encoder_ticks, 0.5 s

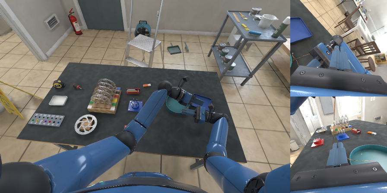R joints 31 17 60 84 -106 76, 513 -224 908, 24 97 -3, 97 -24 0, 2. L joints -34 31 75 57 -72 158, 502 -285 1026, -8 -91 -41, -78 -19 59, 2. Torso joints 695. Base. Camera 104 2 1611, 59 2 -81, 4 -100 0
2397,2238,2735,3009,842,2913,2,1661,2397,2906,2700,1228,3848,2,695,0,0,2048

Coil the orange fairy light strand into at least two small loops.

2427,2166,2825,3003,810,2926,0,1720,2501,2610,2782,1277,3634,0,695,0,0,2048
